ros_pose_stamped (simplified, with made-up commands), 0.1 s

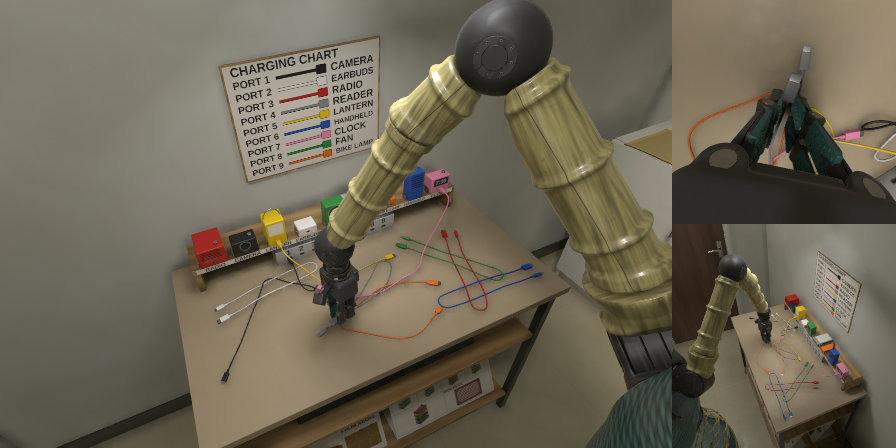R 621 -385 46, -3 -1 -100, 74 -67 -1, 15. Base. Camera 477 211 852, 18 -74 -64, -98 -19 -5
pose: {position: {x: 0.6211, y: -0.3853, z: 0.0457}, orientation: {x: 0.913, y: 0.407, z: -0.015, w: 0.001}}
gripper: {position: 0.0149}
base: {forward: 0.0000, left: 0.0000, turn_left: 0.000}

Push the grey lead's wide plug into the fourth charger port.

pose: {position: {x: 0.6213, y: -0.3857, z: 0.0793}, orientation: {x: 0.913, y: 0.407, z: -0.015, w: 0.001}}
gripper: {position: 0.0000}
base: {forward: 0.0001, left: 0.0000, turn_left: 0.000}
